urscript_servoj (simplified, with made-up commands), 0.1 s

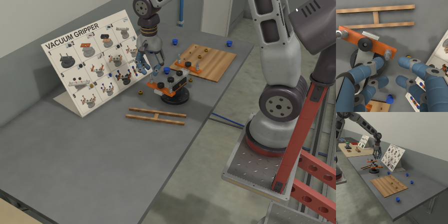R joints 1 17 109 0 53 -16, 782 -7 148, 0 0 -100, 97 26 0, 23, tips 19 -21 147, 18 18 147, -18 14 146, -18 -14 146. Torso joints 379. Base. Camera 270 809 750, 36 -67 -65, -88 -47 0
servoj([0.0141, 0.3024, 1.9108, -0.0016, 0.9291, -0.2757])
rq_move(209)
set_thumb([0.019, -0.021, 0.147])
set_index([0.018, 0.018, 0.147])
set_middle([-0.018, 0.014, 0.146])
set_ring([-0.018, -0.014, 0.146])
set_torso([0.379])
set_base([0.000, 0.000, 0.0000])

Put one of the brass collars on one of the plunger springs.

servoj([0.0457, 0.3756, 1.7661, -0.0017, 1.0024, -0.3071])
rq_move(172)
set_thumb([0.019, -0.030, 0.147])
set_index([0.018, 0.029, 0.147])
set_middle([-0.018, 0.029, 0.147])
set_ring([-0.018, -0.028, 0.147])
set_base([0.000, 0.000, -0.0001])
